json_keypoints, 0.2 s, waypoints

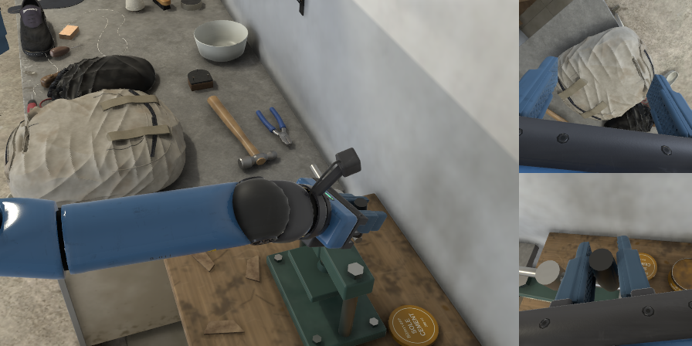R 633 -733 1079, 75 -41 -52, -48 -88 0, 26. L 638 -23 1177, 0 0 -100, 0 100 0, 94. Camera 24 -858 1689, 67 33 -66, 44 -90 0
{"right": {"points": [542.8, -683.5, 1141.3, 644.1, -712.3, 1079.2, 622.0, -752.9, 1079.3]}, "left": {"points": [637.6, -22.8, 1296.8, 637.5, 34.3, 1176.8, 637.5, -79.7, 1176.8]}}

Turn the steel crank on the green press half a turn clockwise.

{"right": {"points": [542.8, -683.5, 1140.5, 638.0, -723.6, 1078.5, 628.0, -742.0, 1078.5]}, "left": {"points": [637.5, -22.6, 1296.8, 637.5, 34.4, 1176.9, 637.5, -79.6, 1176.8]}}
